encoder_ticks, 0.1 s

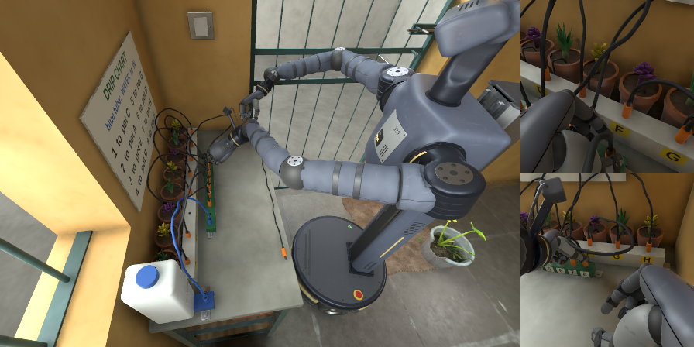R joints 73 65 -84 91 119 -38 5, 573 -238 137, -16 62 -77, 97 25 0, 8, tips 15 30 124, 15 63 125, 6 44 74, -10 41 66, -22 39 60. L joints 72 -10 -93 48 24 -77 149, 716 -71 70, 57 -29 -77, -45 -89 0, 8, tips 16 -31 124, 15 -63 126, 6 -44 77, -10 -40 66, -22 -39 59. Torso joints 655. Base. Camera 445 585 751, 5 -66 -75, -99 -14 6
2876,2783,1094,3084,3403,1614,2108,8,15,30,124,15,63,125,6,44,74,-10,41,66,-22,39,60,2872,1934,986,2589,2317,1175,3740,8,16,-31,124,15,-63,126,6,-44,77,-10,-40,66,-22,-39,59,655,0,0,2048

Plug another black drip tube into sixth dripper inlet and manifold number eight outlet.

2875,2785,1095,3085,3403,1614,2108,8,15,31,124,15,64,126,6,44,74,-10,41,66,-21,40,59,2872,1934,986,2588,2318,1176,3739,7,15,-31,124,14,-63,125,5,-44,74,-10,-40,65,-21,-39,59,655,0,0,2048
